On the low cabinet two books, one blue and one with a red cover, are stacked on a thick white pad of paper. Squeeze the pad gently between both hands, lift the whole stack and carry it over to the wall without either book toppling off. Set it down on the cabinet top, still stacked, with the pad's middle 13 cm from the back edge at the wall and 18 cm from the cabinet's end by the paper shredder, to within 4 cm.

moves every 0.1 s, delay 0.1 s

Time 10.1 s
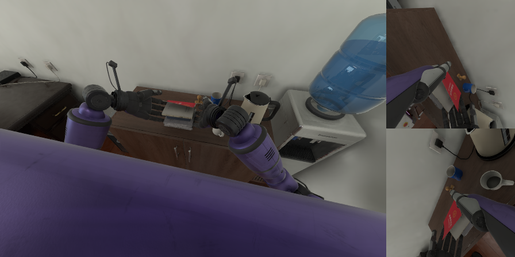C553 R484615383414505550534580550053t598682630i547755666m508768679r469757667l430716648e609655270 L472619385598516512520422440053t597318630i547249669m508230676r469244667l430284648e358658273

Rr499483518 Lm500509511r499517517
Rm499494507r499483518l500492508 Lr499517518
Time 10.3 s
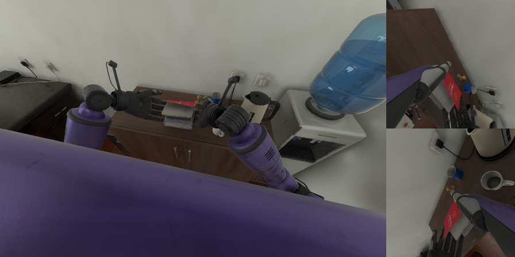C553 R484615383414505551534580550053t598682630i547755666m508767680r469756667l431715648e609655270 L472619385598516512520422440052t597318630i547249669m508230677r469245668l430285649e358658273

Rm499495506r499482518l500493508 Lm500510511r499518518
Rr499482519l499493508 Lr499518519
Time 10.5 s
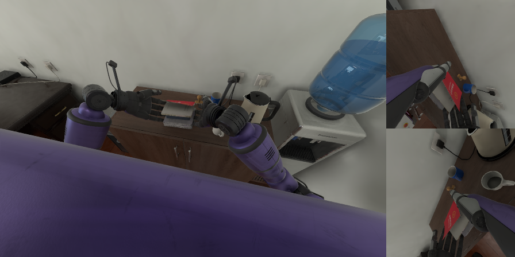C553 R484614383414505551534579551052t598682630i547755666m508767681r469756668l431715649e609655270 L472619385598516512521422440053t597318630i547249669m507230677r469245668l430285649e358658273

Rm499496504l499493508
Rr499481519 L517495493m500511512r499519519
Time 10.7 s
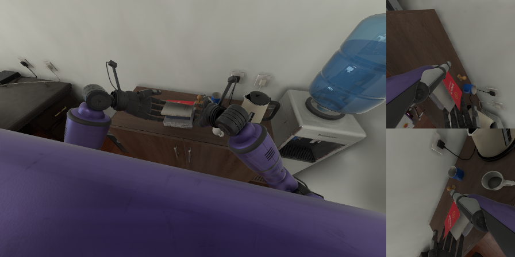C553 R484613383414505551534579551052t598682630i547755666m508766681r469756668l431715649e609655271 L472619385598517513521423440052t597318630i547249669m508230677r469245669l430285649e358658273

Rm499497503
Rl499493508
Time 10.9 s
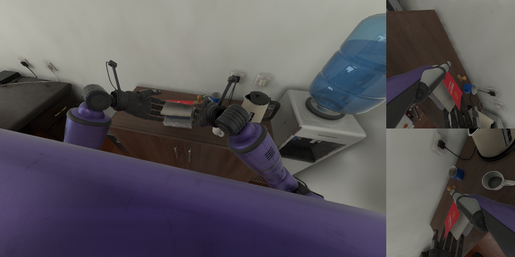C553 R484613383414504551534579551052t598682630i547755666m508766681r469756668l431715649e609655271 L472619386598517513521423440052t597318630i547249669m508231677r469245669l430285649e358658274

Rm499498502r500480520 Lm500511512r499519519
hold
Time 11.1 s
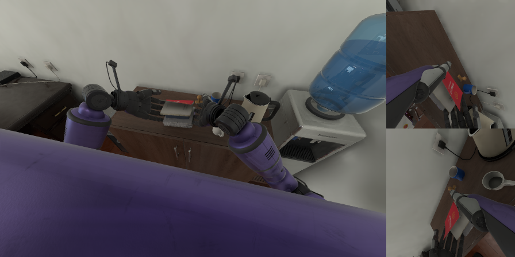C553 R483612383414504551534579551052t598682630i547755666m508766681r469756668l431715649e609654271 L471619386598517513522423440052t597318630i547249669m508231677r469245669l430285649e358658274

Rm499499501r500479521l499494506 Lm500512512r499520519
Rr500478521
